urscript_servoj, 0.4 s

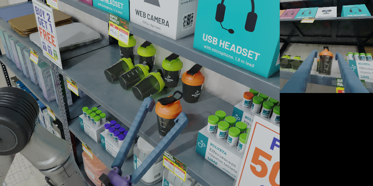R joints 39 22 142 138 109 -167, 706 -206 105, 85 13 51, 15 -99 0, 114. Torso joints 69. Camera 134 -725 708, 54 62 -57, 75 -66 0
servoj([0.6739, 0.3830, 2.4776, 2.4051, 1.9044, -2.9232])
rq_move(102)
set_torso([0.069])

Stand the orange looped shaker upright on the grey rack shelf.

servoj([0.7627, 0.3119, 2.5009, 2.2909, 1.8196, -2.8600])
